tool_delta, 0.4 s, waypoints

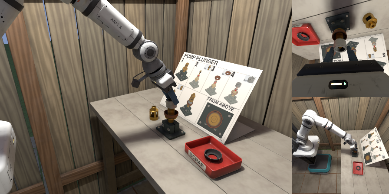R 98 314 715, 45 87 20, -40 0 92, 42. Camera 463, 0 39 92, 100 1 0

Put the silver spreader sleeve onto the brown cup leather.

R501500503500500500488
